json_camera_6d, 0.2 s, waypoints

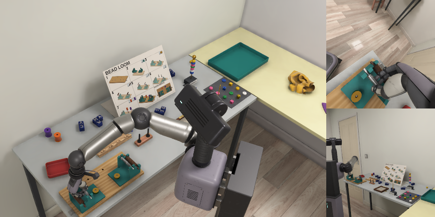R -336 350 1522, 28 43 86, -64 75 -16, 11, tips 12 26 105, 20 49 105, 5 49 105, -8 36 47. Base. Camera 2210, 7 -73 -68
{"arm": {"position": [-0.336, 0.350, 1.522], "rotation": [0.709, 0.509, -0.488, -0.645, 0.748, -0.157], "gripper": 0.011, "thumb": [0.012, 0.026, 0.105], "index": [0.020, 0.049, 0.105], "middle": [0.005, 0.049, 0.105], "ring": [-0.008, 0.036, 0.047]}, "base": [0.000, 0.000, 0.000]}

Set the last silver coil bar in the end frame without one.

{"arm": {"position": [-0.336, 0.350, 1.522], "rotation": [0.709, 0.509, -0.488, -0.645, 0.748, -0.157], "gripper": 0.017, "thumb": [0.012, 0.023, 0.105], "index": [0.020, 0.054, 0.105], "middle": [0.005, 0.053, 0.105], "ring": [-0.008, 0.035, 0.047]}, "base": [0.000, 0.000, 0.000]}
